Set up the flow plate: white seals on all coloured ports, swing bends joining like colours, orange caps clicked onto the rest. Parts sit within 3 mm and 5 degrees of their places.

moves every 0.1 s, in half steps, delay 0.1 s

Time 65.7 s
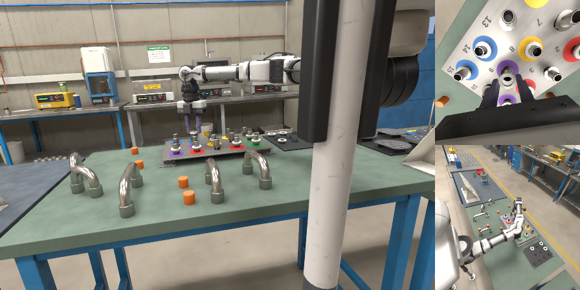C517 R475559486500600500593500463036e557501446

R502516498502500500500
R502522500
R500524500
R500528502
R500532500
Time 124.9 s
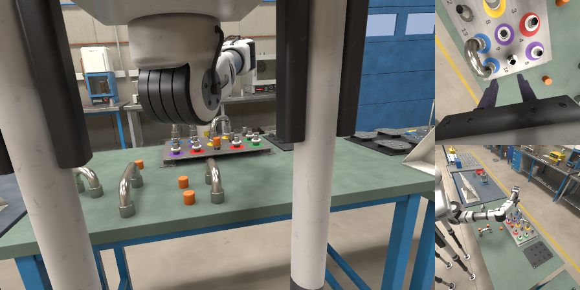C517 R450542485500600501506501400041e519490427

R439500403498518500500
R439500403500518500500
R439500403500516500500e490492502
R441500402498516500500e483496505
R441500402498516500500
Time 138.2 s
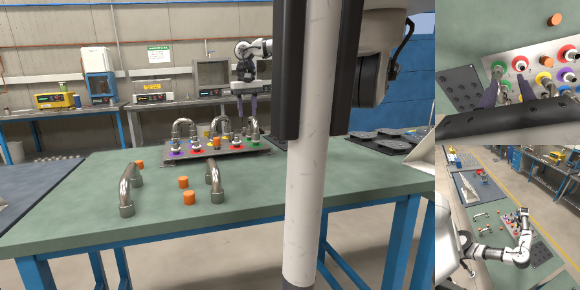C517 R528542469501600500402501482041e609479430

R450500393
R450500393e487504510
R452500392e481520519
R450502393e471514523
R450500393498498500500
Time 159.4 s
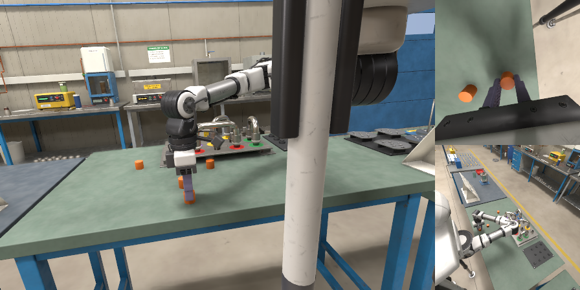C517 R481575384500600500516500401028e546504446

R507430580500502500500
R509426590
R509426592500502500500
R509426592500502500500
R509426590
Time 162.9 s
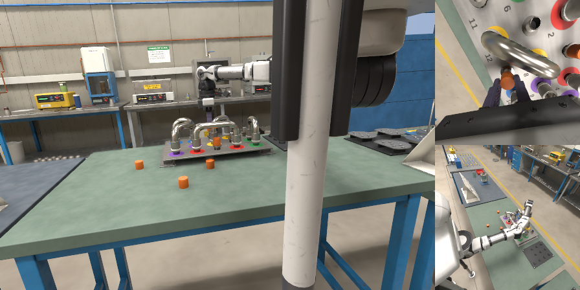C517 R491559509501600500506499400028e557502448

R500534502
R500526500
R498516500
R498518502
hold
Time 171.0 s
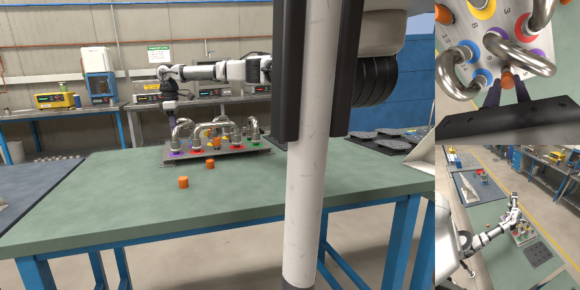C517 R455557482501600500506500400028e537500444

R500528500
R500534500
R500534500
R500526500
R500518500
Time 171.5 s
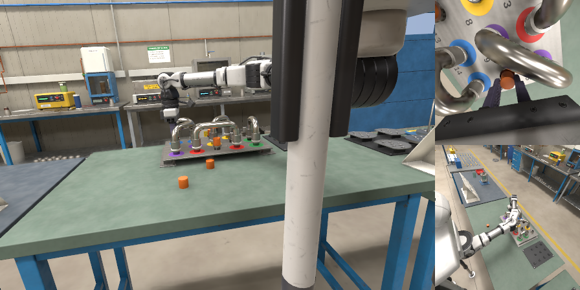C517 R455564482501600500506500400028e537504444

R498516500
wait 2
R498506500
R498496500
R498494500
hold
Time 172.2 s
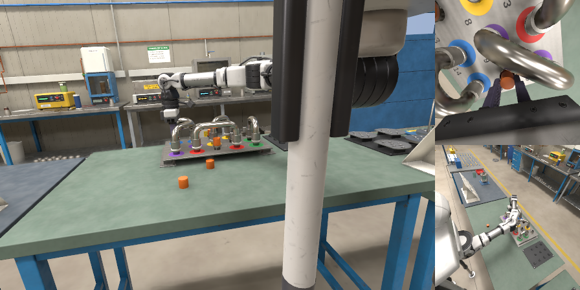C517 R455564482501600500506500400028e537504444

hold
R498494500502500500514
hold
hold
hold
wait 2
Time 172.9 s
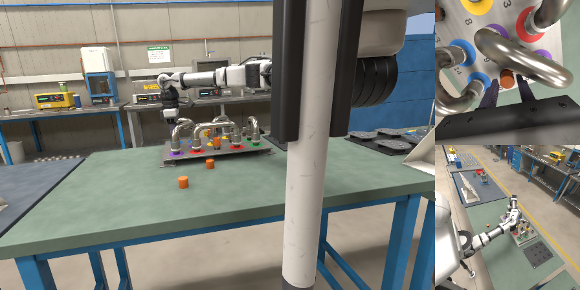C517 R455564482501600500506500400042e537504444

R500490500
R500474502
R500448500
R500426500
R501418496
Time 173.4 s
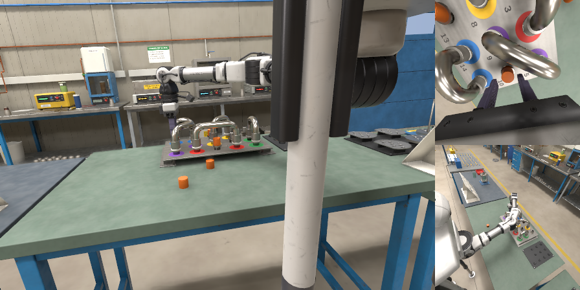C517 R455556482501600501506501400042e537501444

R503422493
R506444475
R511472445e538490508
R519492418
R524500401
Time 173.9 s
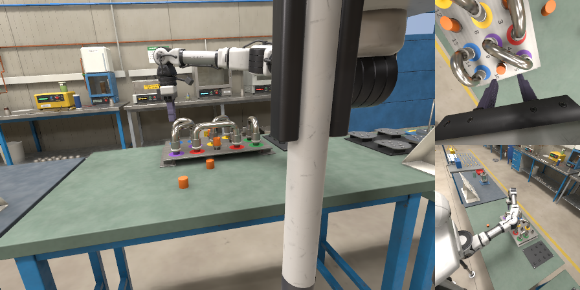C517 R457542475501600501506501400042e540493444

R525500393
R526500388
R526500386
R526502386498500500500
R524514391
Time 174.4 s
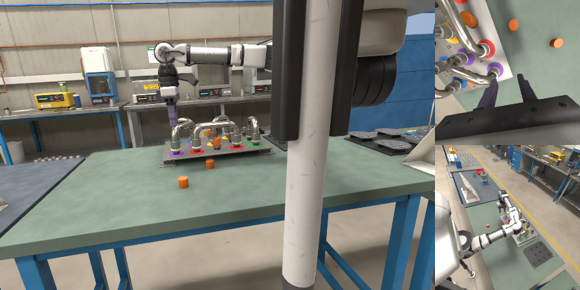C517 R464542447501600501506501400042e553491446

R523534397
R522554403e509526505
R521566407e499534504
R520572412
R518574414
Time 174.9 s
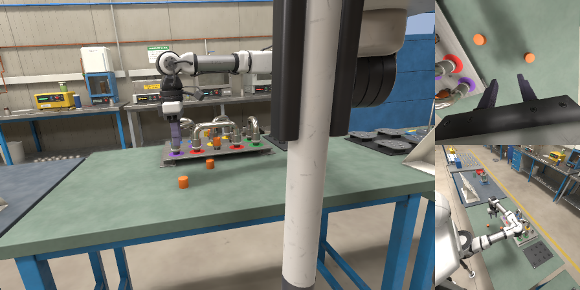C517 R470553422500600501506501400042e557495447

R516568424
R512556439
R510538462
R505518483
hold
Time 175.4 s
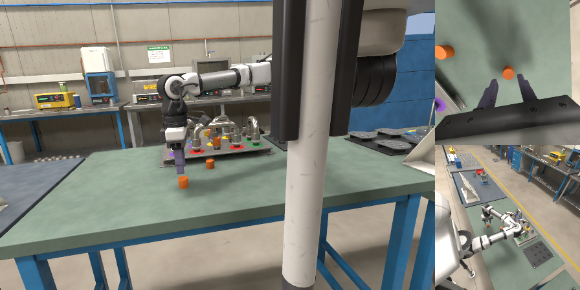C517 R473567406501600500506500400042e554502447

hold
R500518500
R500536498
R500540498
R500532498
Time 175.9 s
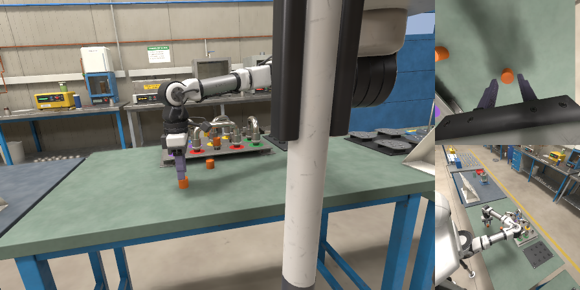C517 R473572406501600500506500400042e553504447

R500520500
R500512500
hold
R500502500
R500500500502500500475
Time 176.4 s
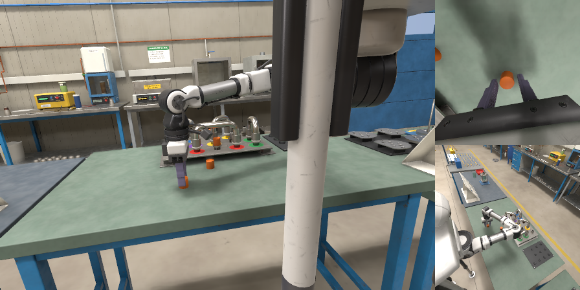C517 R473576406500600500506500400042e553506447

hold
hold
hold
hold
hold
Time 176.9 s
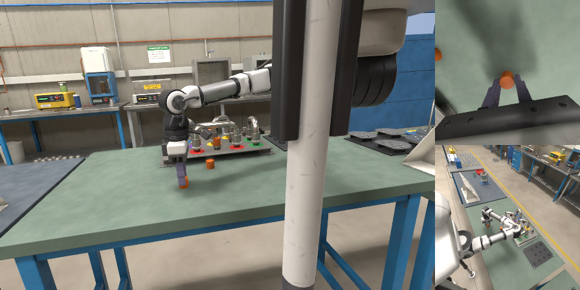C517 R473576406501600501506501400029e553506447

R503496504
R509480517
R516462536
R528442558
R536430573
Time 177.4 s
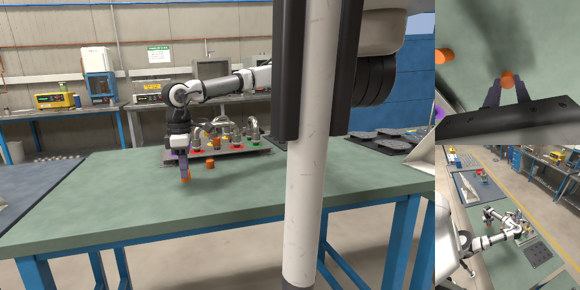C517 R476571411501600501506501400028e556504448

R540424581e568470497
R540424583
R540426583
R540426585
R540428585
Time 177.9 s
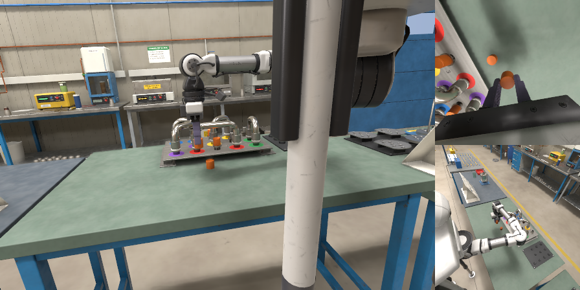C517 R485552432500600501506501400028e573495447

R541432587
R544448592
R549468599
R552488605
R550496607500500500500
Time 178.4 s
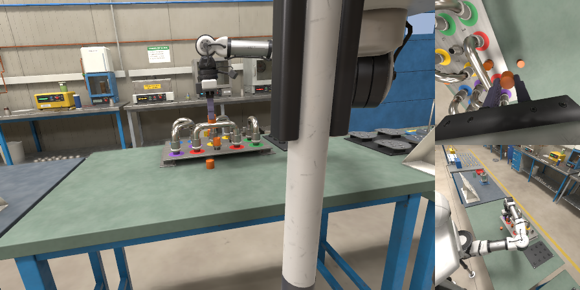C517 R497538455501600501506501400028e585490444

R550500607
R552502607
R552510605
R547522600
R535550579
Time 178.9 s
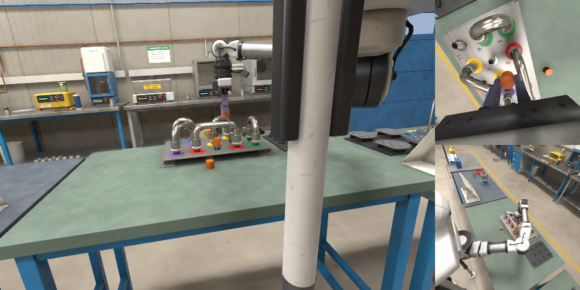C517 R510539483500600500506500400028e590492443

R525574555
R513574528
R504556510
R498530500
hold
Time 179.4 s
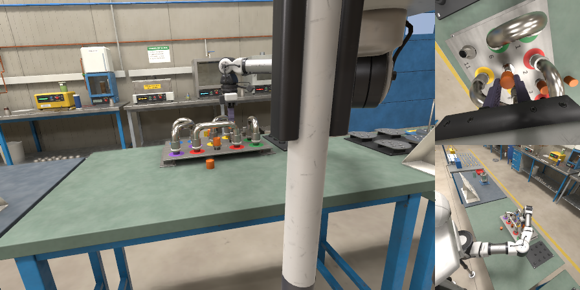C517 R514554493501600501506500400028e590499443

R500500500
hold
R500500500
R500508498
R500516498
R500522498
R500524500
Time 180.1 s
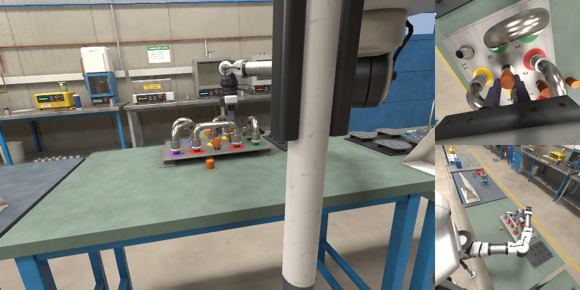C517 R514556493500600501506501400028e591501443

R500528500
R500534500498500500500
R500532500
R500526500500500500500e498522502
R500518500
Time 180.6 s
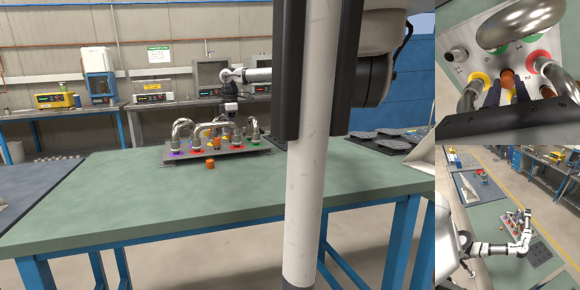C517 R514564492500600500506500400028e590504444

R500516500
R500518500
R500516500
R500506500
R500496500
R500494500
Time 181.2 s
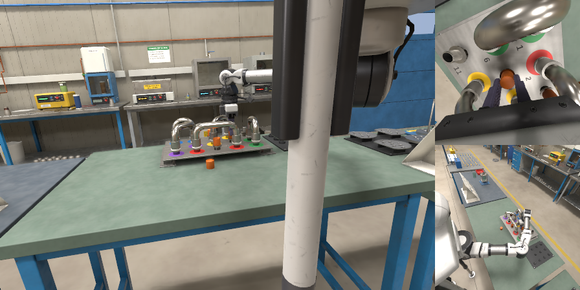C517 R514564493501600501506501400028e590506444

hold
hold
R500494500498500500514
hold
hold
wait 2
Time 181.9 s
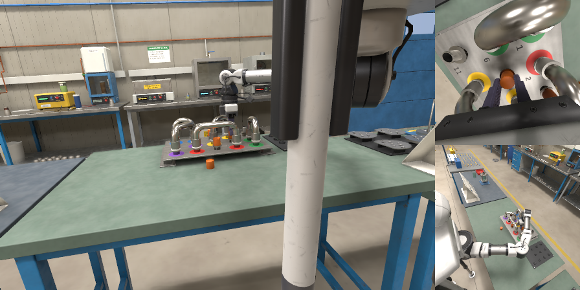C517 R514564493500600500506500400034e591505444

hold
R500494500
R500476500
R500450500
R500426500
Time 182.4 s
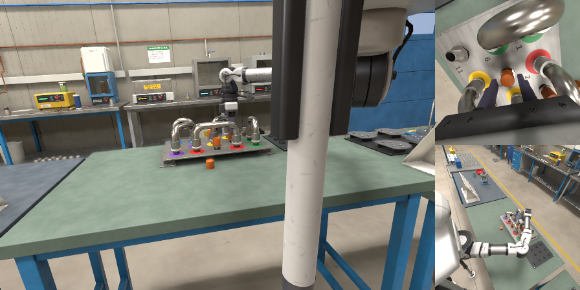C517 R514561493500600500506500400042e590504444

R497418492
R492422479
R481444457500504500500
R470472430500506500500
R461492409500508500500
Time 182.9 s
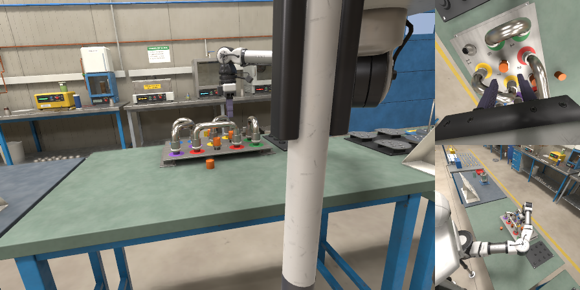C517 R512543488500600500505500400042e590495443

R457500400500508500500
R454500396500510500500
R454500396498510500500
R455506398498508500500
R457518400498508500500
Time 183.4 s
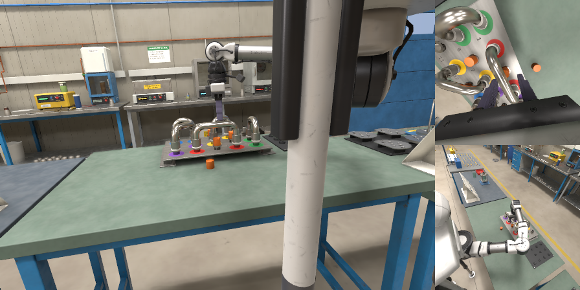C517 R502542463500600501497501400042e590492443

R460538407500508500500e473518510
R465560423500508500500e469528511
R475580445
R487588472
R496580488
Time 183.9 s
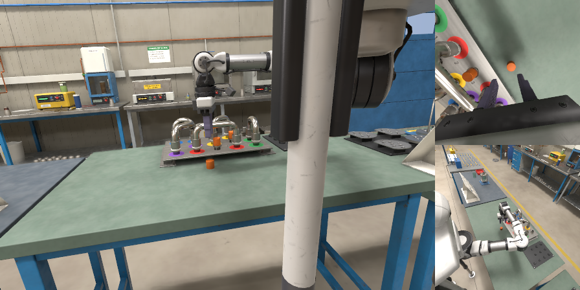C517 R492554442501600501491501400042e583496445

R499562496
R500540500
hold
hold
hold
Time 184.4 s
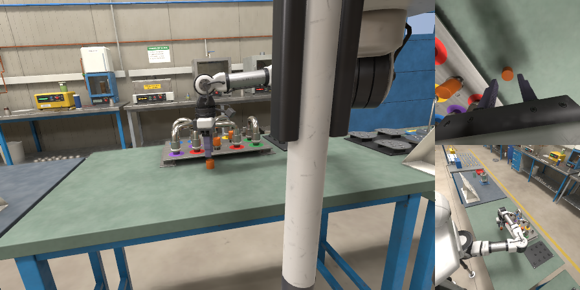C517 R492568440501600500491500400042e582503446

hold
R500518498
R500536498
R500542498
R500532500
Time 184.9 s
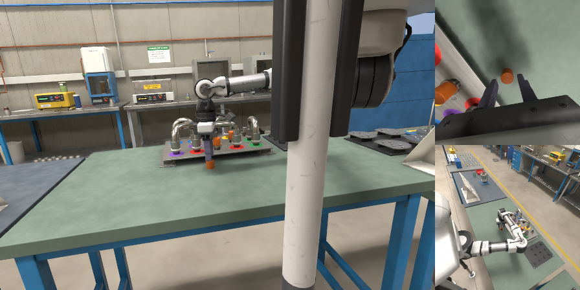C517 R492572440500600500491500400042e582505446

R500520500
R500512500
R500506500
hold
hold
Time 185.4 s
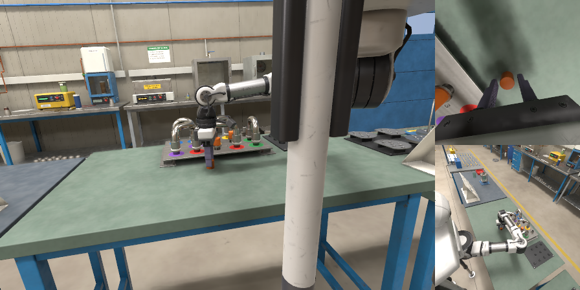C517 R492576440500600500491500400042e582507446

R500500500500502500475
hold
hold
hold
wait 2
R500490500
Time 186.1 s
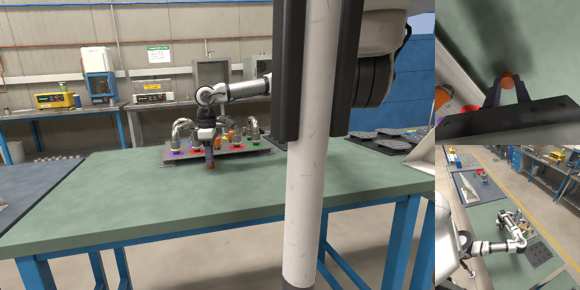C517 R492576440500600500490500400028e582507446

R500470500
R500444500
R500422498
R503408504e506462497
R506404511
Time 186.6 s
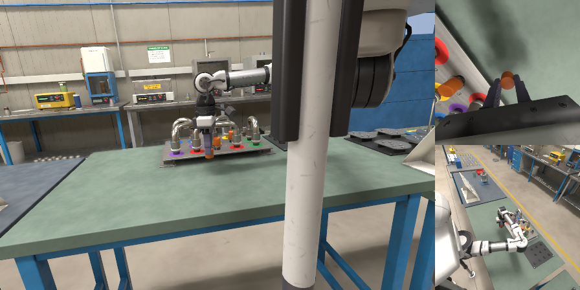C517 R492564440500600501490501400028e582502446

R515406532
R527412554
R541426574
R547442588
R551462597
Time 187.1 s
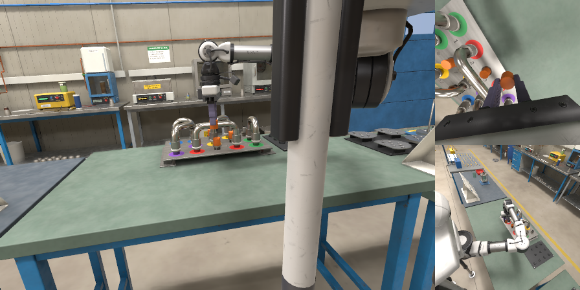C517 R498542453500600500490500400028e587492443

R553484603
R554498607500498500500
R554502607
R554502605
R556500604
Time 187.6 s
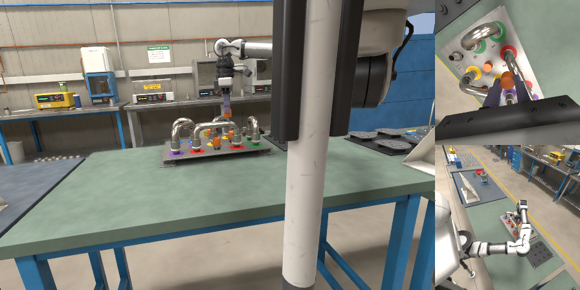C517 R512538479500600499491499400028e593492441

R554508605
R552522603
R549542597
R545562588
R539568575
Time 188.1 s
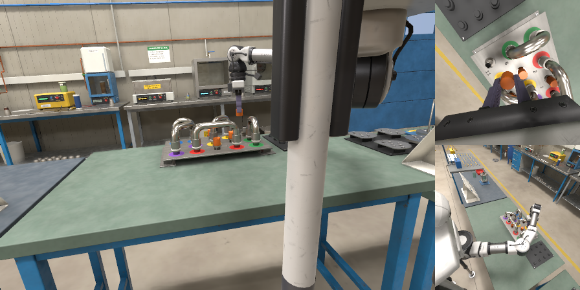C517 R525544505500600499491499400028e591494443

R528562558
R516542538
R507520517
hold
hold
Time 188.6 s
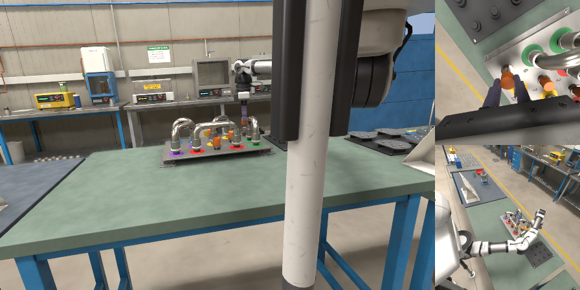C517 R531555516500600500491500400028e586501445

hold
R498508500
R496516501
R498522500
R500522500
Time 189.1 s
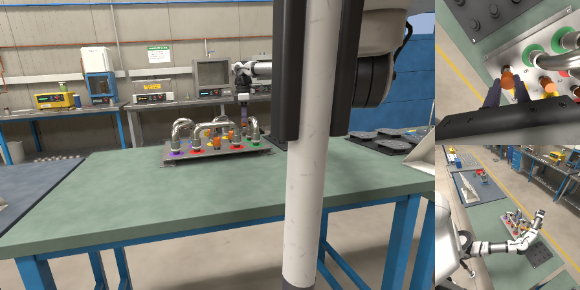C517 R530557516500600500491500400028e586501445

R500528500
R500534500
R500532500
R500526500
R500518500
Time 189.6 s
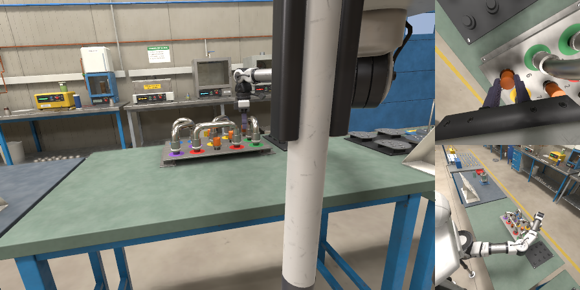C517 R530564516500600500491500400028e587505445

R498516500
hold
R498514500
R498506500
R498496500
R498494500
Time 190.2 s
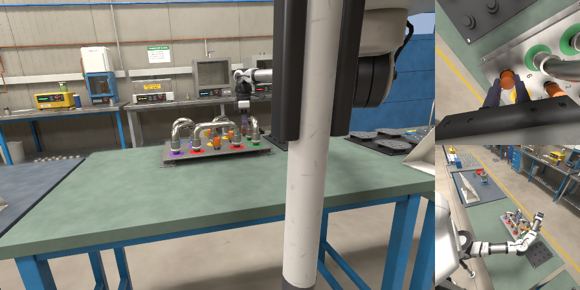C517 R530564516501600501491501400028e587505445

hold
hold
R498494500500500500514
hold
hold
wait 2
